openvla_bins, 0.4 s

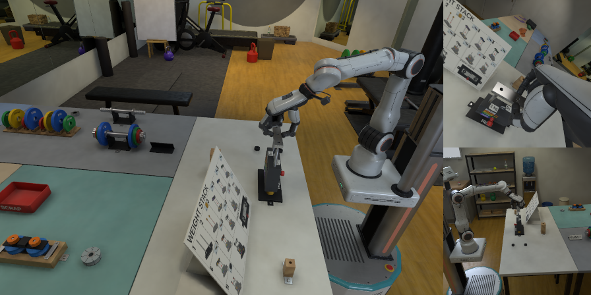R 216 -41 1063, -4 83 55, -99 -9 7, 14, tips 23 42 154, 25 90 156, 9 64 89, -14 61 79, -31 59 72. Base. Camera 807, 3 -83 -56

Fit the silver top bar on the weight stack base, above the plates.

130 128 127 128 128 128 0 128 128 128 128 128 128 128 128 128 128 128 128 128 128 128 128 128 128
